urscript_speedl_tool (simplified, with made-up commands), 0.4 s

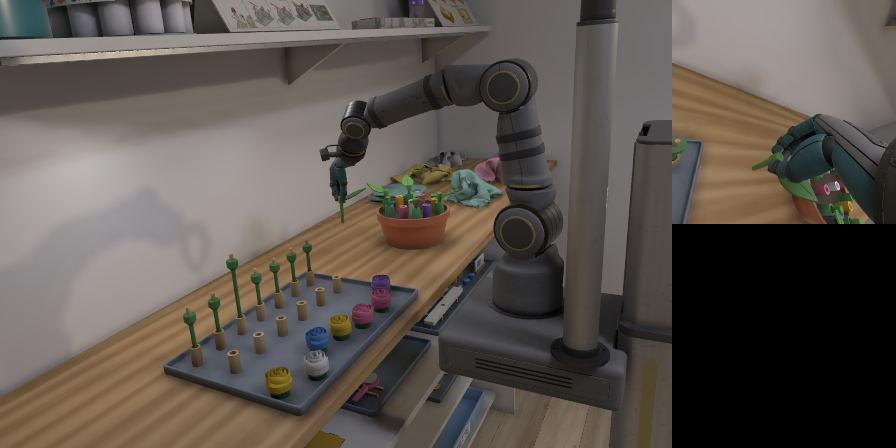R -15 328 1264, -1 100 0, -33 -1 94, 7, tips 13 29 105, 20 49 105, 5 49 105. Base. Camera 524, -2 30 95, 100 8 0

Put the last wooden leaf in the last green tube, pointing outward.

speedl(in_tool([-0.206, 0.119, -0.027, 0.00, -0.01, -0.30]), a=5)
rq_move(255)
set_thumb([-0.004, 0.002, -0.001])
set_index([0.000, 0.000, 0.000])
set_middle([0.000, 0.000, 0.000])
set_base([0.000, 0.000, 0.000])
